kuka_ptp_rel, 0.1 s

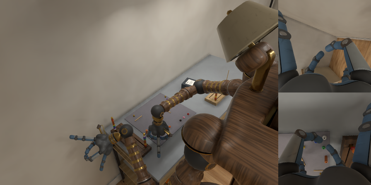R joints 25 60 -96 114 60 -98 48, 494 44 888, 0 -1 -100, 75 66 0, 23, tips 0 -21 163, 144 0 160, 0 21 163, -146 0 157. L joints 68 22 -75 123 -43 -97 127, 646 510 1065, 43 83 -36, 79 -54 -28, 12, tips 0 16 163, 144 0 159, 0 -16 163, -143 0 160. Torso joints 392. Base. Camera -98 653 2023, 60 -49 -63, -69 -72 -10

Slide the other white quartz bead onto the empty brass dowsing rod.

R: PTP_REL {A1 0.53, A2 -0.78, A3 -0.67, A4 -0.54, A5 -0.90, A6 0.91, A7 -0.23}
R: GRIP(23.0)
